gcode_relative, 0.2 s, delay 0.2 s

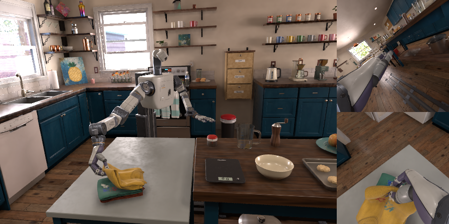R 415 -882 915, 70 15 -70, -34 -79 -51, 0, tips 14 40 124, 20 54 125, 4 54 125, -12 49 122, -28 51 109. L 337 298 771, 49 -10 -87, -87 6 -50, 29, tips 56 -104 74, 27 -143 97, 5 -154 102, -18 -145 97, -40 -123 85. Base. Camera 1265 -1487 1481, -58 77 -27, 80 59 -4

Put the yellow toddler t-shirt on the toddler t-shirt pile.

T1 G91 G1 X-3.2 Y-3.5 Z-7.6 A-0.7 B1.6 C-1.3 S0.0
